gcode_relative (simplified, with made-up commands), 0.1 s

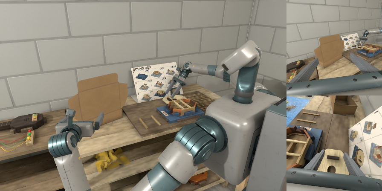R 769 -339 83, 15 62 -77, 97 -24 0, 76. L 511 434 289, 77 -61 -17, -62 -79 3, 128. Base. Camera -262 704 737, 72 -55 -41, -61 -79 -2

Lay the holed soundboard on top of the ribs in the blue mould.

T1 G91 G1 X-0.1 Y-0.6 Z-8.8
